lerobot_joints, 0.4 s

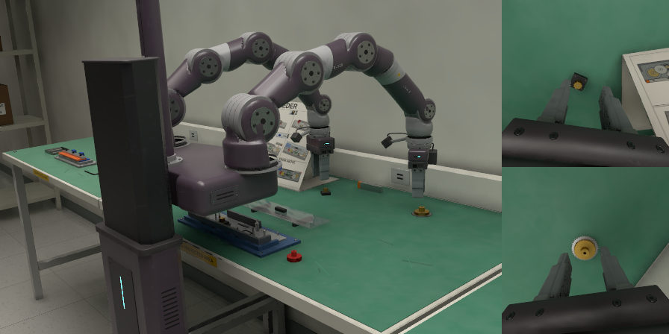R joints 10 56 10 69 1 45 49, 562 -278 67, 0 1 -100, 86 50 0, 44. L joints -15 51 14 75 0 41 -4, 528 60 66, -1 0 -100, 34 94 0, 44. Torso joints 732. Base. Camera -692 -1141 527, 60 76 -24, 77 -63 -6
{"right_j1.pos": 10.2, "right_j2.pos": 56.0, "right_j3.pos": 9.6, "right_j4.pos": 69.1, "right_j5.pos": 0.5, "right_j6.pos": 45.3, "right_j7.pos": 49.2, "right_grip.pos": 47, "left_j1.pos": -15.4, "left_j2.pos": 50.5, "left_j3.pos": 14.1, "left_j4.pos": 74.5, "left_j5.pos": -0.3, "left_j6.pos": 41.1, "left_j7.pos": -4.2, "left_grip.pos": 47, "t1.pos": 731.8, "forward.pos": 0.0, "left.pos": 0.0, "turn_left.pos": 0.0}

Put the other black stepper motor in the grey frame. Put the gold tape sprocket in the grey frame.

{"right_j1.pos": 10.6, "right_j2.pos": 59.1, "right_j3.pos": 9.9, "right_j4.pos": 67.1, "right_j5.pos": 0.5, "right_j6.pos": 44.0, "right_j7.pos": 48.7, "right_grip.pos": 47, "left_j1.pos": -15.9, "left_j2.pos": 54.1, "left_j3.pos": 14.1, "left_j4.pos": 71.9, "left_j5.pos": -0.3, "left_j6.pos": 40.3, "left_j7.pos": -5.2, "left_grip.pos": 44, "t1.pos": 731.7, "forward.pos": 0.2, "left.pos": 0.1, "turn_left.pos": 0.0}
